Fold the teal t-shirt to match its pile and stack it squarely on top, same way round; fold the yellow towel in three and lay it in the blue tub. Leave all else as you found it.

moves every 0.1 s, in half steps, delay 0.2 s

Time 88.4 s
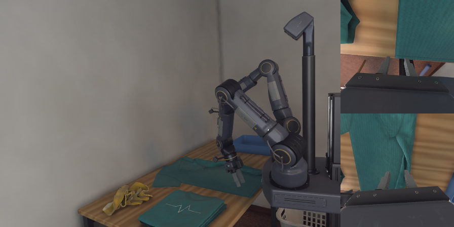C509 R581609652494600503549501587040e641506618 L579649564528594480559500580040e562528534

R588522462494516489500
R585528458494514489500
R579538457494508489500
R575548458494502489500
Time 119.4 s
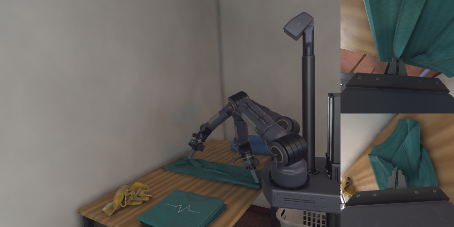C509 R522650690446584493571550550005e605552657 L610660592524589461559518579004e583545569

R479446465510492489500
R477446464511492492500
R477450462513490492500
R475452462513488492500
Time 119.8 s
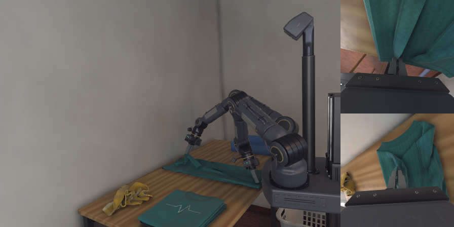C509 R517639683452588496570541558005e600545648 L610660592524589461559518579004e583545569

R474452458513486492500
R474454458513486494500
R474456458515486494500
R472458455515486492500
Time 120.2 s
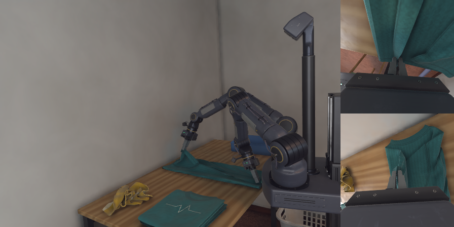C509 R511628674458591500566530569005e597540639 L610660592524589461559518579004e583545569

R472462454517486492500
R470468453517486492500
R469474451515488494500
R467478449515490494500
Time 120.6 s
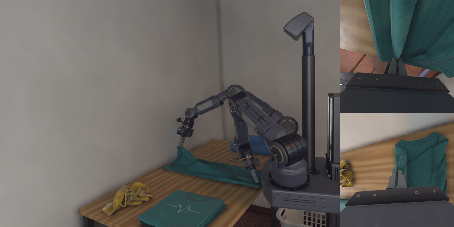C509 R506622667462592506561520577005e593537630 L610660592524589461559518579004e583545569

R467480449515492494500
R467482449517492492500
R477488462513494494500
R489494478507498497500
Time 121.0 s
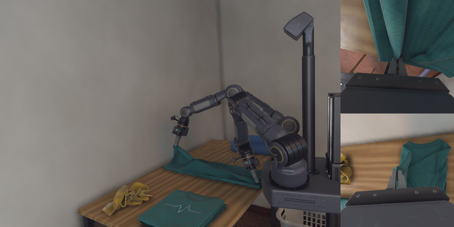C509 R499617657465593513556509583005e588538620 L610660592524589461559518579004e583545569

R505500505496506501500e498504498
R521506523487512504500
R533510539483514506500
R536512546483514508500
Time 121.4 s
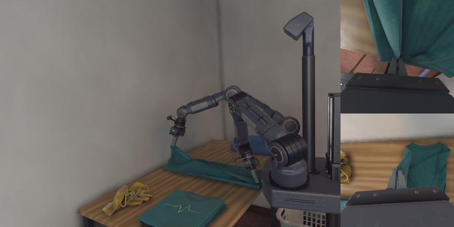C509 R497617655467593516556506582005e587538619 L610660592524589462559518579004e583545569

R538516546483514508500
R536518546481514507500
R532524541483514508500
R533530539484514510500
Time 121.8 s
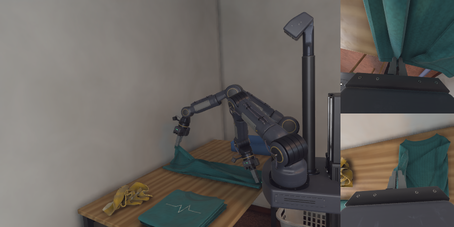C509 R505621665463593506564521574005e592537629 L610660592524589461559518579004e583545569

R531536535484512510500
R529540535484510510500
R526544532486512510500
R526548530486512510500
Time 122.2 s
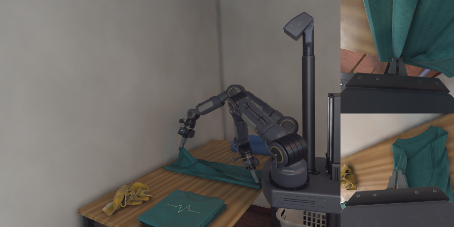C509 R511628673457590499569533565005e597539638 L610660592524589461559518579004e583545569

R524548528486512512500
R524550528488512512500
R522554528490510513500
R521554523490510511500
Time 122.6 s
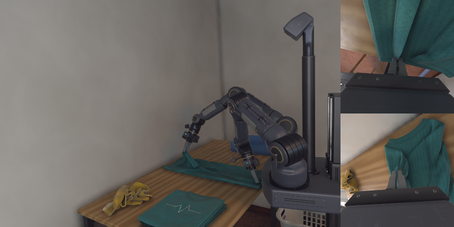C509 R516637679451587495571543556005e601544648 L610660592524589461559518579004e583545569

R517554523490510511500
R515554518490510513500
R512546514492508511500
R509532509495506507500
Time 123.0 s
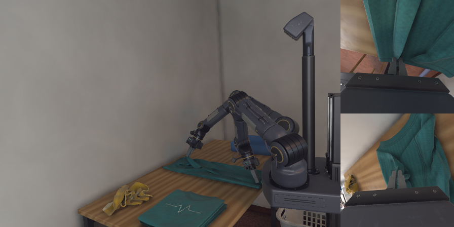C509 R519649684444582492571553547004e605553658 L610660592524589462559518579004e583545569

R504516503
R502504498500500502495
hold
hold
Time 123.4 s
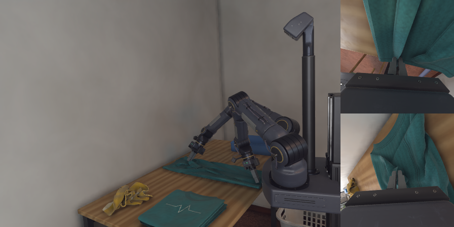C509 R521655686440579492570558543004e607557661 L610660592524589461559518579004e583545569

hold
hold
hold
hold
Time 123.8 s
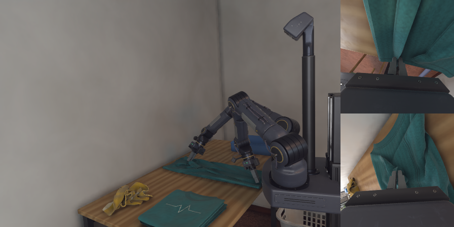C509 R521655686440579492570558543003e608557661 L610660592524589461559518579004e583545569

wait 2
Re509508509
Re518512517
Re519516519
R501496496e512510512
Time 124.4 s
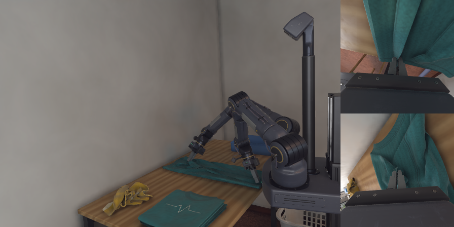C509 R521655687440579492570557543003e609558663 L610660592524589461559518579004e583545569

R495486491503498496500e500496498
R490474486505494493500
R483460477510488489500
R478454471512486488500
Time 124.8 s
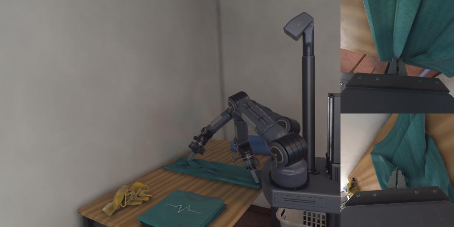C509 R520654686441580492570556544003e610557663 L610660592524589461559518579004e583545569

R474452468512486488500
R475454466512486488500
R473458466512486486500
R471458465514484488500
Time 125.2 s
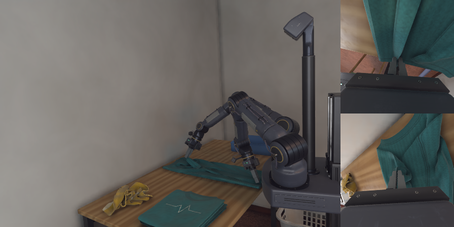C509 R515644679450586493569545557003e603550654 L610660592524589461559518579004e583545569

R471460463518484490500
R473460464520484491500
R471458461519486493500
R471460461519486493500
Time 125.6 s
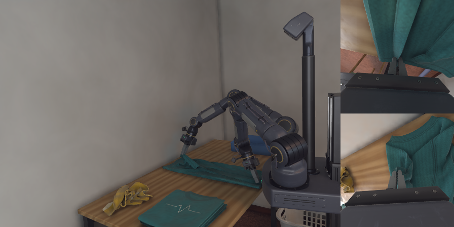C509 R509637673456590497566534567003e597545645 L610660592524589461559518579004e583545569

R470462459519486493500
R470468459519486493500
R468472455519484493500
R467478453519484493500
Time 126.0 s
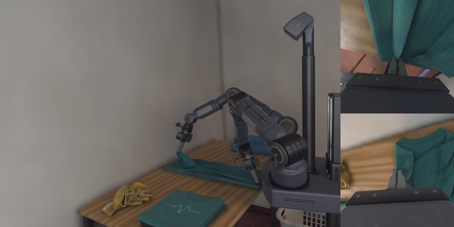C509 R502629665462592507559519578003e592542635 L610660592524589461559518579004e583545569

R465488452519484495500
R463494450521484497500
R465498450519484497500
R463498448519484497500
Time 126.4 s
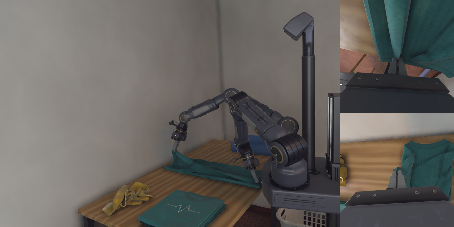C509 R496626657464592514552507585003e586543626 L610660592524589461559518579004e583545569

R463500450519484497500
R463502450519484497500
R463504450519484497500
R467506453516486498500
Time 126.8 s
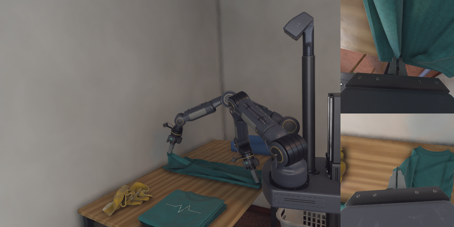C509 R488626647464591522541495591003e581547616 L610660592524589461559518579004e583545569

R474504460514488498500
R482502473510492499500
R492500487
hold
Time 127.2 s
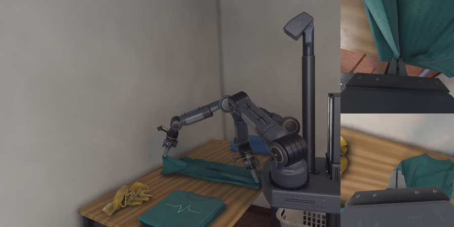C509 R482628638464589528533484593003e577552609 L610660592524589461559518579004e583545569

hold
hold
R500500498
hold
hold
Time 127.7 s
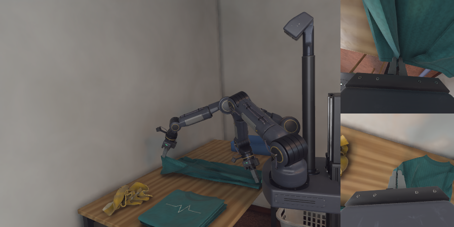C509 R481628637463589529532483593003e576552609 L610660592524589462559518579004e583545569

hold
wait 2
R509496505500494498500
R516496514501488494500
R524498528501482492500
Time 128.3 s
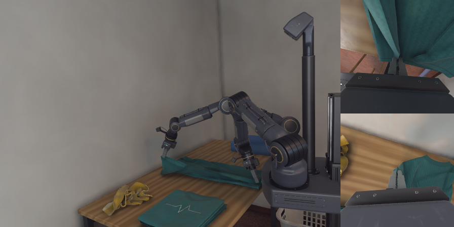C509 R481628638464589528531483594003e577552610 L610660592524589462559518579004e583545569

R531498535501476490500
R537498540501472490500
R537498540503472490500
R537500540503474492500
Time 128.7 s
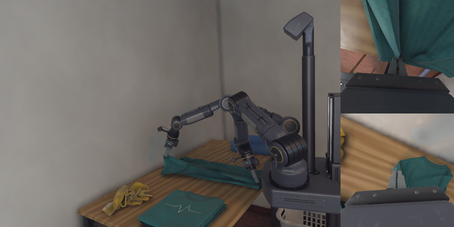C509 R486628644465591524517481597003e580548617 L610660592524589461559518579004e583545569

R535502539503474494500
R533504539503472494500
R533508539503472496500
R533514539503472496500
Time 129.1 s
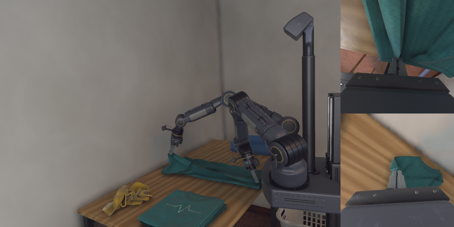C509 R494629653465592519494478597003e585545626 L610660592524589461559518579004e583545569

R533516539504470499500
R531518539504470499500
R531516539502472498500
R531520537500474500500
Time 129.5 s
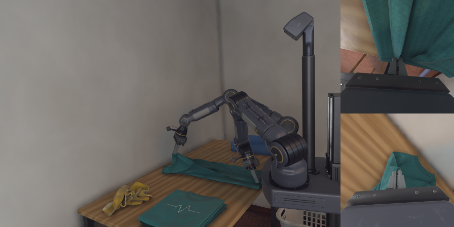C509 R499632661464592514477477594003e590545635 L610660592524589461559518579004e583545569

R531522537500474502500
R529524537499474504500
R529526537500474502500
R527530534500476502500
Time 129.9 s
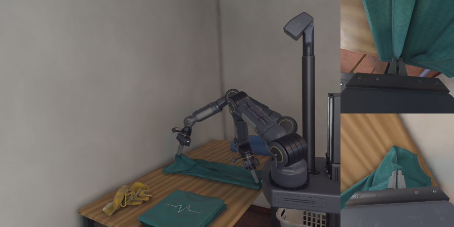C509 R505636669462592507460476588003e596547646 L610660592524589461559518579004e583545569

R526530532499476504500
R528530532497476504500
R528530532495478505500
R528532532495478505500
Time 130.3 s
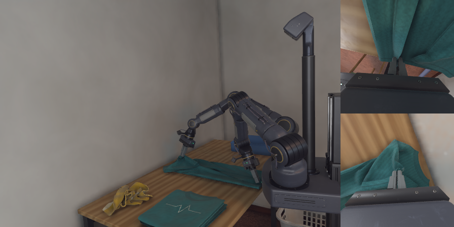C509 R511643677459591498444476579003e601553655 L610660592524589461559518579004e583545569

R526532532495478505500
R524534530497478506500
R524534530497480506500
R521528523497484504500
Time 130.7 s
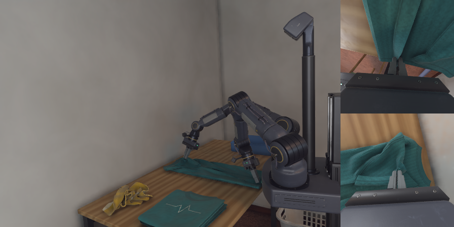C509 R516650684457590490434477572003e607563663 L610660592524589461559518579004e583545569

R516520516497488504500
R507510507
hold
hold
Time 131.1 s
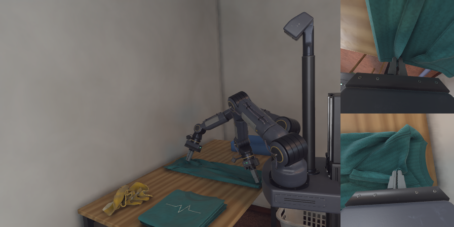C509 R520656688456588483428476565003e609570667 L610660592524589461559518579004e583545569

hold
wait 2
L500500498505500497512
L500498498509500493500
L500498498516500490500
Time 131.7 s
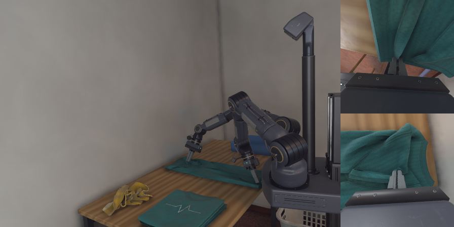C509 R519656689455588483428476565003e609570667 L610660592525589462559517579004e582545569

L501498496518500486500
L501500496516500488500
L500498498511500492500
L502498500507500495500
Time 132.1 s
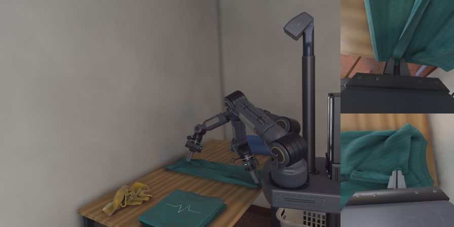C509 R519656689455588483428476565003e609570667 L610660592532591472560503580016e576543564

hold
hold
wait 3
L502502500500500500504
L503504505
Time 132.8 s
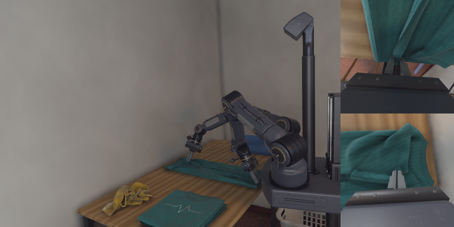C509 R519656689455588483428476565003e609570667 L610660592534591475560500580016e574543563

L508504513498498498500
L512502518496498497500
L515500520496500497500
L517498521
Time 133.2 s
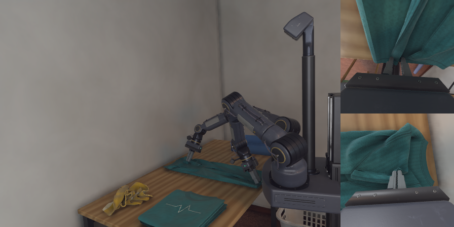C509 R519656689455588483428476565003e609570667 L611661594535590474559500581020e575545565

R502496498500498500500 L514498516500500498500
L508500511500500498500
L503500505
L502500500
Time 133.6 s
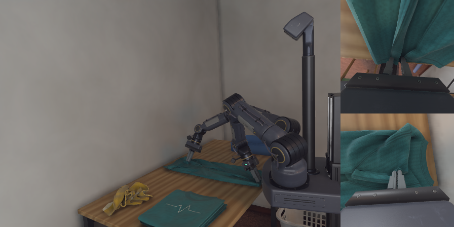C509 R520655689455588483428476565003e609570667 L613661598536589473560500580020e576547567

hold
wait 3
L494482497502500502512
L486464498503500505500
R501498496 L474444496507502509500
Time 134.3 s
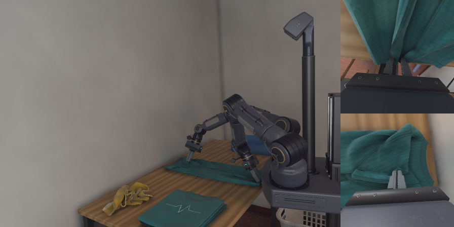C509 R520655689455588483428476565003e609570667 L613661599536589473560500580020e576547567

L463436493510504512500
L450432483514504516500e497434441
L439438473514506516500e495436435
L434442466512506516500e496442433
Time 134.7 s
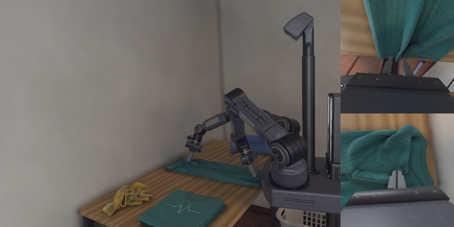C509 R519656689455588483427476565003e609570667 L607649598530593477561500579032e577535558

L432444466512504514500
L434446468510504514500
L432448468510504514500
L429448471510506516500
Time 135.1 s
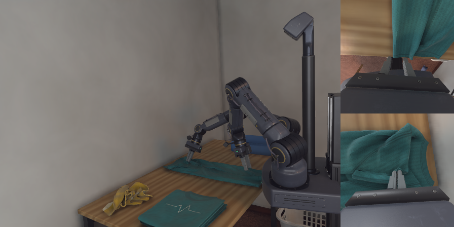C509 R519656688455588483427476565003e609570667 L592636591518598487564499577032e576523543

L427448475512506516500
L424446483514508516500
L423448491516508516500
L421452499518510517500
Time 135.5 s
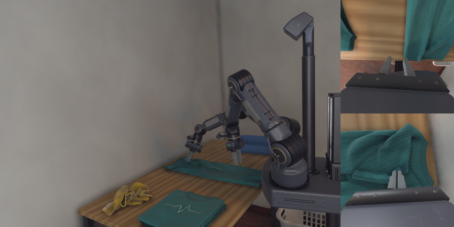C509 R519656688455588483427476565003e609570667 L576625586506600495567500574032e577516529

L416454506518512517500
L417458514516512516500
L416460520516510516500
L415462526518510517500
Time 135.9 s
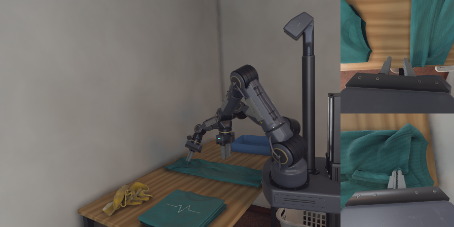C509 R519656688455588483428476565003e609570667 L560616587495600506573499569032e577513520

L419466529516510514500
L433472527512510512500
L453480519509506509500
L476490509505502505500
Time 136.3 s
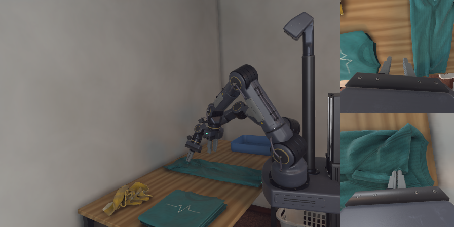C509 R519656688455588483428476565003e609570667 L544610593487598517577500564032e574514518

hold
hold
hold
hold
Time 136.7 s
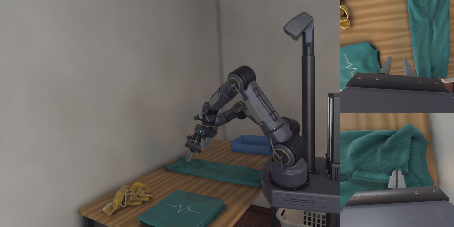C509 R519656688455588483428476565003e609570667 L540608595484597520578500562032e573515518

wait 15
R502498498501500496517
R502500498501502492500
R502502498502502488500
R502504498504502488500
R504504499504502488500
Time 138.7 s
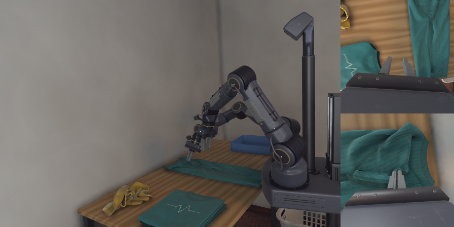C509 R520656688458589483427478565008e607570666 L540608595484597520578500562032e573514518

R502500498501502490500
hold
R501498496
R503498496
